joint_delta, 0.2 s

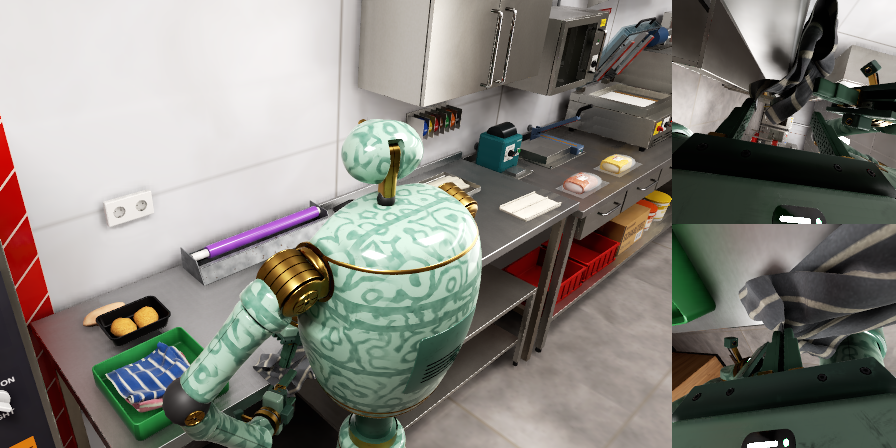R joints 19 7 -64 100 58 -98 -82, 258 86 44, -1 38 -93, -4 -93 -38, 3. L joints 20 45 -104 83 31 60 56, 208 105 4, 45 -89 -9, 4 -8 100, 78. Torso joints 568. Base. Camera -669 768 1105, 64 -59 -48, -67 -75 3

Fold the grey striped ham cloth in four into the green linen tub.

R500500500500500500500502 L498491499480490516502520
